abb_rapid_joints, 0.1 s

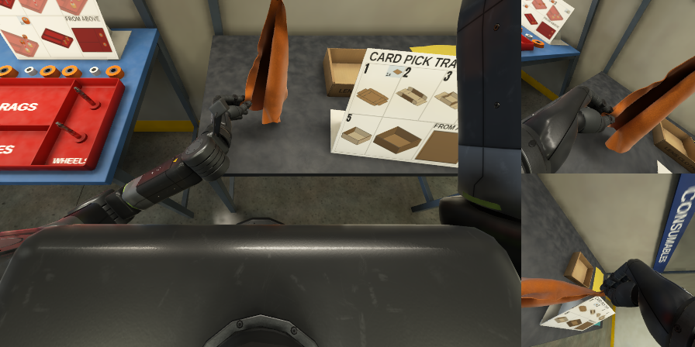R joints 124 -6 -106 74 77 -115 68, 486 -23 386, -7 -64 -76, 96 -26 14, 0, tips 15 53 121, 23 54 127, 4 52 127, -13 47 122, -27 49 109. L joints 25 30 -57 134 -21 -77 132, 432 38 175, 60 -69 -40, -76 -66 -1, 0, tips 16 -47 124, 23 -54 127, 5 -50 125, -13 -47 122, -28 -49 110. Torso joints 325. Base. Head 0 66. Camera 60 2 572, 39 0 -92, 0 -100 0
T_ROB_R: MoveAbsJ [124.1,-6.4,-105.9,73.7,77.1,-114.7,68.5], vmax, fine, tool0;
T_ROB_R: g_MoveTo 0.0;
T_ROB_R: Set_thumb [14.8,52.8,120.6];
T_ROB_R: Set_index [23.1,53.7,126.6];
T_ROB_R: Set_middle [3.7,51.9,127.5];
T_ROB_R: Set_ring [-12.7,46.7,121.8];
T_ROB_R: Set_little [-27.3,49.2,109.4];
T_ROB_L: MoveAbsJ [24.7,30.0,-56.7,133.8,-21.5,-76.7,131.8], vmax, fine, tool0;
T_ROB_L: g_MoveTo 0.0;
T_ROB_L: Set_thumb [16.2,-46.5,123.8];
T_ROB_L: Set_index [22.7,-54.0,126.7];
T_ROB_L: Set_middle [4.8,-49.6,125.5];
T_ROB_L: Set_ring [-12.7,-46.6,121.9];
T_ROB_L: Set_little [-28.1,-49.4,109.5];
Set_torso [325.3];
Set_base [0.0,0.0,0.0];
Set_head [0.0,66.0];

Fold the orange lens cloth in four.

T_ROB_R: MoveAbsJ [124.0,-6.4,-106.0,73.7,77.1,-114.7,68.5], vmax, fine, tool0;
T_ROB_R: g_MoveTo 0.1;
T_ROB_R: Set_thumb [20.9,82.1,100.7];
T_ROB_R: Set_index [18.1,25.2,111.9];
T_ROB_R: Set_middle [5.0,36.2,117.9];
T_ROB_R: Set_little [-27.3,49.9,109.4];
T_ROB_L: MoveAbsJ [28.7,40.8,-53.2,135.5,-4.7,-66.2,127.7], vmax, fine, tool0;
T_ROB_L: Set_thumb [21.0,-85.8,98.2];
T_ROB_L: Set_index [18.1,-26.4,113.0];
T_ROB_L: Set_middle [5.7,-37.2,118.0];
T_ROB_L: Set_little [-28.0,-49.8,109.1];
